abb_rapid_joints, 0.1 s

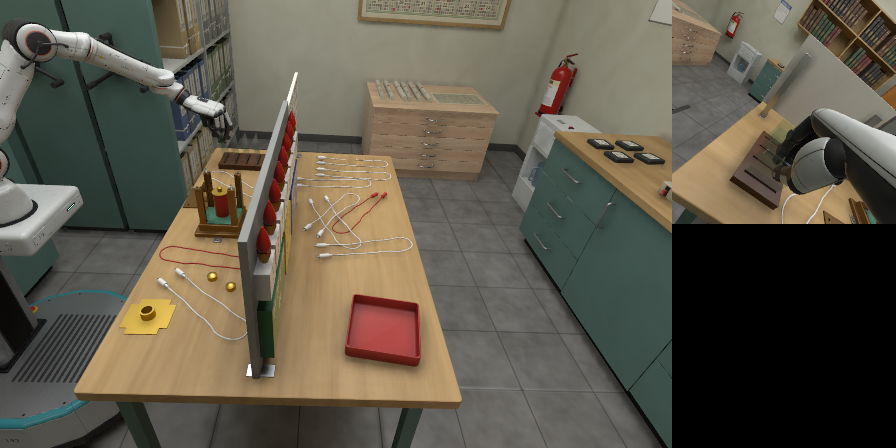R joints -54 34 87 -77 51 81, 601 515 112, 24 -1 -97, 97 4 24, 0, tips 22 56 177, 33 77 178, 9 76 179, -14 61 79, -31 59 72. Torso joints 471. Base. Camera 993 -990 753, 5 82 -57, 100 -2 6
MoveAbsJ [-54.3,33.7,87.3,-77.1,50.6,81.5], vmax, fine, tool0;
g_MoveTo 0.0;
Set_thumb [21.5,55.5,176.8];
Set_index [33.5,77.1,177.9];
Set_middle [8.9,75.8,178.8];
Set_ring [-14.0,61.2,79.4];
Set_little [-31.1,59.3,72.3];
Set_torso [470.6];
Set_base [0.0,0.0,0.0];

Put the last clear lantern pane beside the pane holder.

g_MoveTo 0.7;
Set_thumb [21.6,55.1,176.5];
Set_index [33.3,78.0,177.8];
Set_middle [9.0,76.6,178.6];
Set_ring [-14.2,61.5,79.0];
Set_little [-30.2,58.4,72.9];
Set_base [0.1,0.1,0.0];
